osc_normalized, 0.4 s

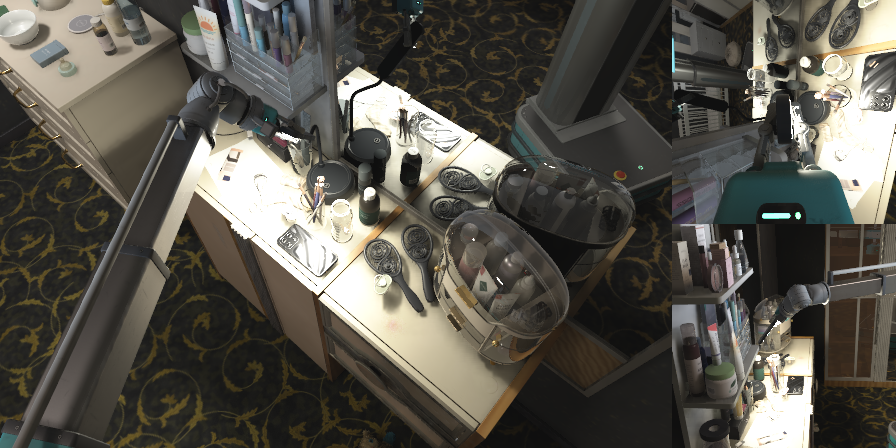R 82 988 332, 70 29 -65, -26 -75 -61, 9. Camera 400 340 1125, -19 49 -85, 95 29 -4

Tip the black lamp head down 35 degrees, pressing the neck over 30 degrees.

[0.000, 0.000, 0.006, 0.009, -0.013, 0.000, 0.16]
